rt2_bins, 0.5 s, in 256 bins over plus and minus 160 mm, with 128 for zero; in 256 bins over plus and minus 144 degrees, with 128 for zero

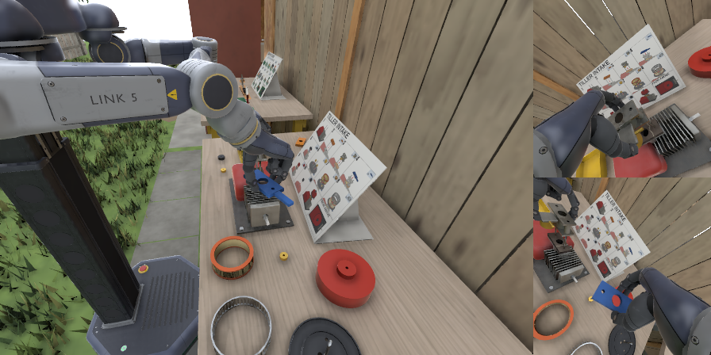R 465 -291 320, 0 0 -100, 91 42 0, 35, tips 15 22 124, 23 71 126, 6 72 125, -10 43 56, -22 42 51. L 485 6 267, 12 0 -99, -99 0 -12, 73, tips 16 -2 125, 24 -90 126, 6 -91 125, -10 -42 56, -22 -42 51. Base. Camera 380 -688 606, 18 81 -56, 98 -21 1

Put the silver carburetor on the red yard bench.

0 128 128 128 128 128 128 202 128 128 128 128 128 128 128 128 128 128 128 128 128 128 128 117 183 143 128 128 130 100 128 128 128 128 128 128 128 128 128 128 128 128 128 128 128 128 128 128
